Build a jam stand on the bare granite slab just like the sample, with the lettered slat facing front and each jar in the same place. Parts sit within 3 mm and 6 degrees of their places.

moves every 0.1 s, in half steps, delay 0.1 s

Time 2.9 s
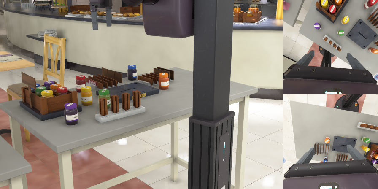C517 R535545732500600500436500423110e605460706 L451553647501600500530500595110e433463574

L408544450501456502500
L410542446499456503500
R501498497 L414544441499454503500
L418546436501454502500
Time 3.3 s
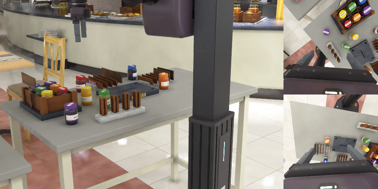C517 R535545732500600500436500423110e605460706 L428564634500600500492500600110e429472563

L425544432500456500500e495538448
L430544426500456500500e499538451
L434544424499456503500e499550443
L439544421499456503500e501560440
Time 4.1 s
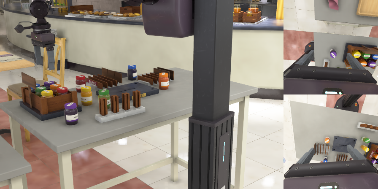C517 R535545732500600500436500423110e605460706 L402584602501600500434500575110e432497536

L480530451499478503500e512534478
L493522478e503520493
L499510496500498500500e498506501
L503502501
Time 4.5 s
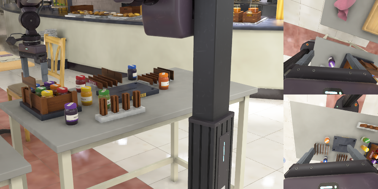C517 R535545732500600500436500423110e605460706 L397591592500600500424500565110e434502532

hold
hold
hold
hold
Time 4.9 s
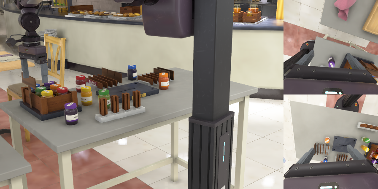C517 R535545732500600500436500423110e605460706 L397591593500600500424500565110e434502532

hold
L504496499
hold
hold
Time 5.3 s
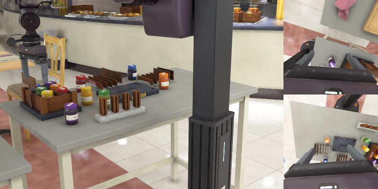C517 R535545732500600500436500423110e605460706 L398590592500600500424500565110e434502532

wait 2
R503500501499500503500
R504504502498500504500
R503510505497498507500
R502514506495498510500
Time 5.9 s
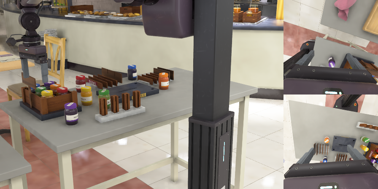C517 R535547733496600498437496423110e606462706 L398590592500600500424500565110e434502532

R502518506494496513500e523538516
R500524507493494514500e526548521
R496530505492494517500e524554522
R489536502490492518500e527560523
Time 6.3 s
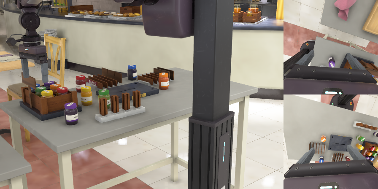C517 R534552734486599492440486421110e612472710 L398590592500600500424500565110e434502532

R482544495489488519500e520568527
R475550490490484521500e512576530
R465552482490482521500e506584534
R455554475491478520500e496588538
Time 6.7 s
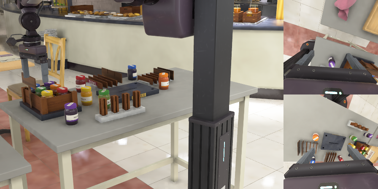C517 R528563732473594481454470417110e616488716 L398590593500600500424500565110e434502532

R445558464493472522500e480592539
R436558453494466520500e468588542
R427554443496462519500
R425552432496458517500e441578545
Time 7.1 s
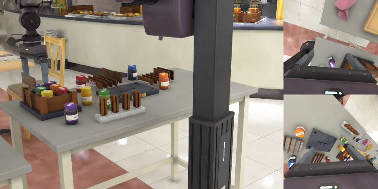C517 R513576723465588468482460410110e609507725 L398590593500600500424500565110e434502532

R424548428501454516500e429568544
R425542422505450516500e415556541
R433540419509448513500e405546538
R442540418512448511500e402528533
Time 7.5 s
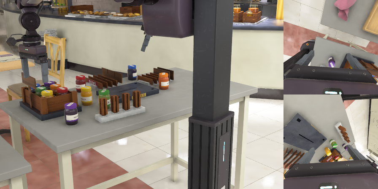C517 R497586706470585458521463410110e592520734 L398590593500600500424500565110e434502532

R451538425517446508500e399516528
R462534434522444507500e393502522
R471534445523446506500e400490515
R480534458525448505500e403482508
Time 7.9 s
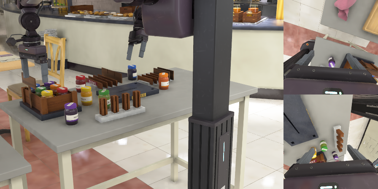C517 R487595691483590461560478423110e569521739 L398590592500600500424500565110e434502531

R487532473527450501500e404472503
R493528486529452500500e412470497
R498526497527456501500e424468493
R500524507526462500500e431464490
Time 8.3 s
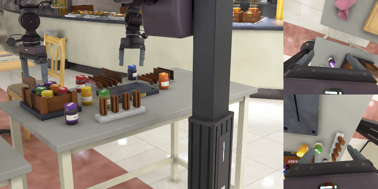C517 R484602687494597477585492447110e551514738 L398590592500600500424500565110e434502531

R501518516525466498500e436466487
R502512518523470499500e449472488
R501510521521476499500e458472487
R503508519516480499500e469478489
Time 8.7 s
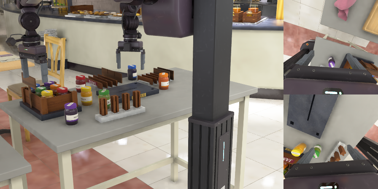C517 R484605691499600493595499468110e539507735 L398590592500600500424500565110e434502531

R503502515512486500500e477484491
R503502508509492499500e480490491
R503502505
hold
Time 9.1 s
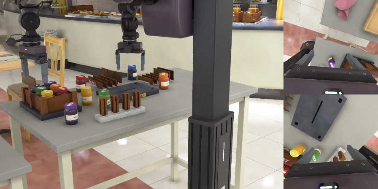C517 R484606693500600500597500475110e536505734 L398591592500600500424500565110e434503531

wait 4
R504498499
hold
R504498499
hold
